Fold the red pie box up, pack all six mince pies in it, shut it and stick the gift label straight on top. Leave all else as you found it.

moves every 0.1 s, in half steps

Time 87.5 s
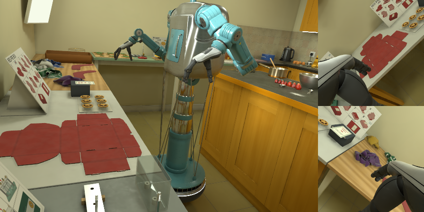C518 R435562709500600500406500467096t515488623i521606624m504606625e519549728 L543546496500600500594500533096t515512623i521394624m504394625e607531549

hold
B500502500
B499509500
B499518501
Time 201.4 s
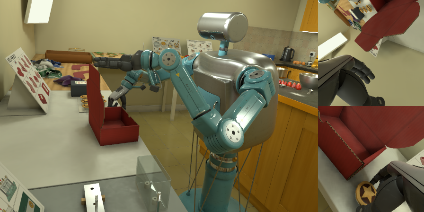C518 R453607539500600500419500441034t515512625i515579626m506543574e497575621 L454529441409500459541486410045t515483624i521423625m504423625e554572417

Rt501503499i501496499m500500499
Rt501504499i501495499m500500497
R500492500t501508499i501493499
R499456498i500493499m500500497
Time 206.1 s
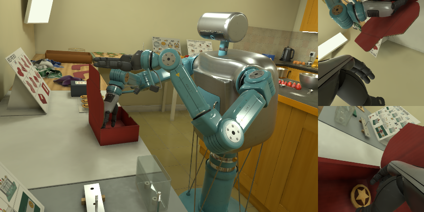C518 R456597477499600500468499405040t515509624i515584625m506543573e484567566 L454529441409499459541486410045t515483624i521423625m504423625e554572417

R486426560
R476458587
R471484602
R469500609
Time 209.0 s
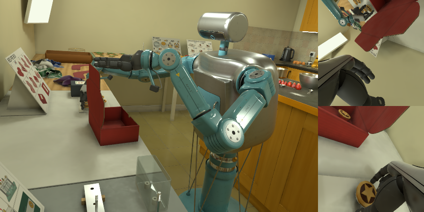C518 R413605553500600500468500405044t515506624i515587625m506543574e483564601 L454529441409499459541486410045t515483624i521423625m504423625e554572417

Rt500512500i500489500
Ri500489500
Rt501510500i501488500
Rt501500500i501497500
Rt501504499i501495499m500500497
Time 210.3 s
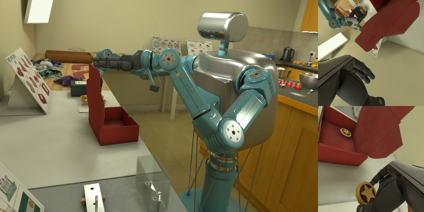C518 R426589544499600500468500405031t515514624i515577625m506543567e485563609 L454529441409499459541486410045t515483624i521423625m504423625e554572417

R575472432
R562480420m500501498
R548488408t500507500i501493500
R536494400
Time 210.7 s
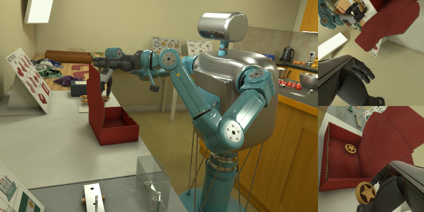C518 R439585530499600500468500405031t515515624i515577625m506544565e484564605 L454529441409500459541486410045t515483624i521423625m504423625e554572417

R531498397
R531500397
R529498398
R528504401
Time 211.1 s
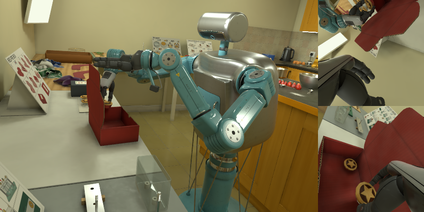C518 R447584506500600500468500405030t515515625i515576626m506544564e481564588 L454529441409500459541486410045t515483624i521423625m504423625e554572417

R522524409
R515548424e504510447
R503572456
R494584483
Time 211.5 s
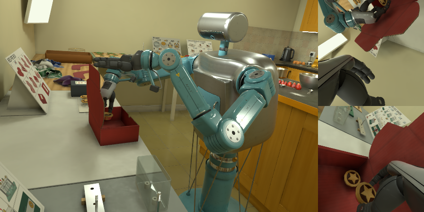C518 R450593490500600500468500405030t515516625i515576626m506544564e482566577 L454529441409500459541486410045t515483624i521423625m504423625e554572417

R492578496
R496562499
R500534500500500500500
R501512502
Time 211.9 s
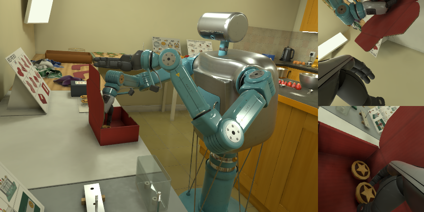C518 R449606490500600500468500405029t515516625i515575626m506544564e485572577 L454529441409500459541486410045t515483624i521423625m504423625e554572417

hold
Rt500508499i500493499
hold
Rt500504500i500497500
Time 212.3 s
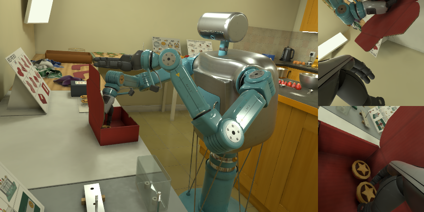C518 R449606490500600500468500405028t515517624i515575626m506544564e485572577 L454529441409499459541486410045t515483624i521423625m504423625e554572417

Rt500499500i500501500
Rt500498500i501502500
Rt500497500i500502500
Rt500497500i500502500
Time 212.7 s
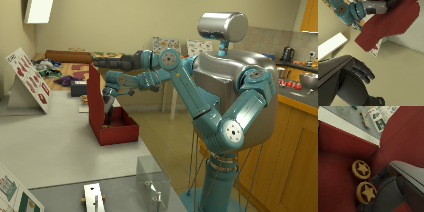C518 R449606490500600500468500405032t515514625i515577626m506544564e485572577 L454529441409500459541486410045t515483624i521423625m504423625e554572417

Rt500497500i500503500
Rt500493500i500508500m500499504
Rt500496500i500507500m500500506
Rt501497500i500504500m500499507
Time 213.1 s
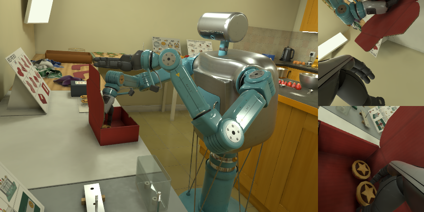C518 R449606490500600500468500405039t514509625i515583626m506544567e485572577 L454529441409500459541486410045t515483624i521423625m504423625e554572417

Rm500500506
R500476500
R503430501m500500503
R500406517
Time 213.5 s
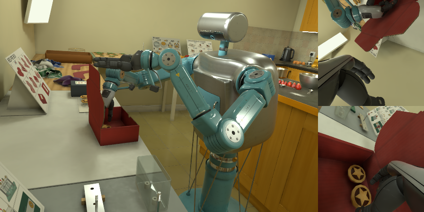C518 R449597490500600500468500405040t515509625i515584626m506543574e483569577 L454529441409500459541486410045t515483624i521423625m504423625e554572417

R494414543
R486442573
R480472597
R478492608
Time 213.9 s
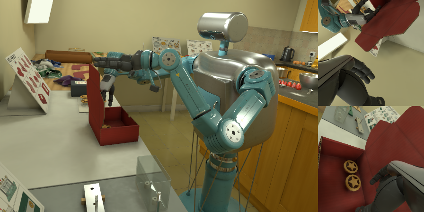C518 R446587507500600500468500405040t515509625i515584626m506543574e482565587 L454529441409499459541486410045t515483624i521423625m504423625e554572417

R476500609
R476500609
R474500611e519492582
R472504610t500497500i500504500e522490577
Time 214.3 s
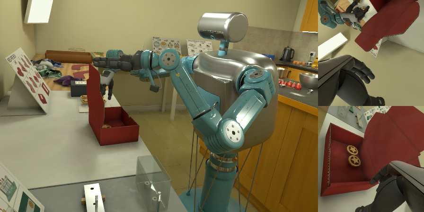C518 R440587531500600500468500405040t515509625i515584626m506543574e485565605 L454529441409499459541486410045t515483624i521423625m504423625e554572417

R471508608
R468512605
R464516607t500498500
R464518607
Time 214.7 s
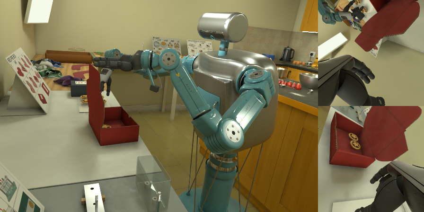C518 R433590553500600500468500405045t515506625i515588626m506543574e490564619 L454529441409500459541486410045t515483624i521423625m504423625e554572417

R464520607
R464520605
R464520605
R472514582
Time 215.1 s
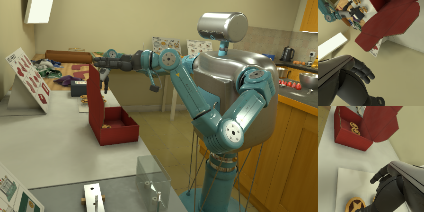C518 R426594575500600500468500405046t515505625i515588626m506543574e493562625 L454529441409500459541486410045t515483624i521423625m504423625e554572417

R487506541
hold
hold
hold
